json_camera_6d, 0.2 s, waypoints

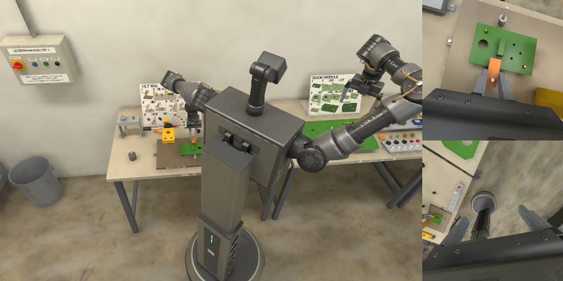R 611 -152 1141, -3 70 71, 78 46 -42, 110. L -118 -17 1807, 3 96 27, -99 6 -10, 23. Base. Camera 1341, 3 -70 -71
{"right": {"position": [0.611, -0.152, 1.141], "rotation": [0.626, -0.544, 0.559, 0.779, 0.462, -0.423], "gripper": 0.110}, "left": {"position": [-0.118, -0.017, 1.807], "rotation": [0.114, 0.267, -0.957, -0.993, 0.058, -0.102], "gripper": 0.023}, "base": [0.000, 0.000, 0.000]}

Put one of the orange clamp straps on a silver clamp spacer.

{"right": {"position": [0.611, -0.151, 1.141], "rotation": [0.626, -0.544, 0.559, 0.779, 0.462, -0.423], "gripper": 0.110}, "left": {"position": [-0.117, -0.015, 1.808], "rotation": [0.114, 0.266, -0.957, -0.993, 0.057, -0.102], "gripper": 0.014}, "base": [0.000, 0.000, 0.000]}
